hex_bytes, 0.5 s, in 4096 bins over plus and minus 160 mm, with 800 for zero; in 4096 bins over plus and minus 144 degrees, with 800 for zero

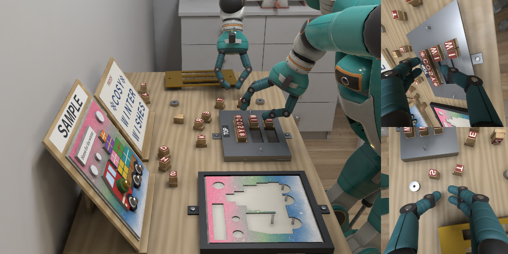R 116 513 1166, 0 86 -52, -100 2 5, 13, tips 0 -15 146, 12 14 147, -12 15 147. L 178 503 955, -39 91 15, 83 41 -37, 37, tips 0 0 141, 12 -54 147, -12 -54 147. Base. Camera 1408, 0 49 87, 100 1 0

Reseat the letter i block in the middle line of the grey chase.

800800800800800800E5C80080080080080080080080080082C87294E7FE7FD809B33800800800800800800800800800800800800
